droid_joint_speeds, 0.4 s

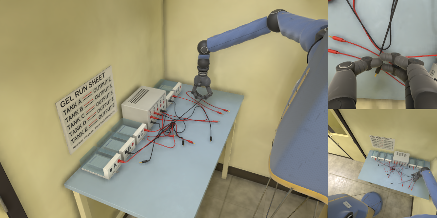R joints 80 64 -106 84 -65 -2 105, 722 -617 62, 0 1 -100, 100 10 0, 0, tips 0 -12 159, 15 3 160, -15 9 161. Torso joints 908. Base. Camera 136 843 1016, 43 -71 -55, -86 -51 -2

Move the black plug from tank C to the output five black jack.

[0.04, -0.08, 0.02, 0.12, -0.06, -0.07, -0.15, 1.00, 0.000, 0.000, 0.000, 0.000, 0.000, 0.000, 0.000, 0.000, 0.000, 0.000, 0.000, 0.000, 0.000]
